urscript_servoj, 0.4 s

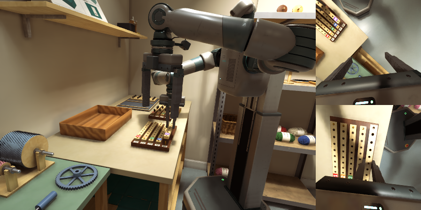R joints 70 5 -85 105 71 -98 30, 466 92 859, 0 0 -100, -92 38 0, 23. L joints 97 62 -85 92 -86 101 -119, 603 460 1065, 0 -1 -100, -50 87 0, 128. Torso joints 712. Base. Camera 708 1022 1229, -17 -95 -26, -99 16 5
servoj([1.2212, 0.0925, -1.4815, 1.8306, 1.2440, -1.7055, 0.5216]) # right
rq_move(209) # right
servoj([1.7016, 1.0777, -1.4899, 1.6130, -1.4981, 1.7598, -2.0714]) # left
rq_move(0) # left
set_torso([0.712])
set_base([0.000, 0.000, 0.0000])

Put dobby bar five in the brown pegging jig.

servoj([1.1966, 0.0953, -1.5034, 1.8104, 1.2135, -1.6814, 0.5039]) # right
rq_move(213) # right
set_base([0.000, 0.000, -0.0003])
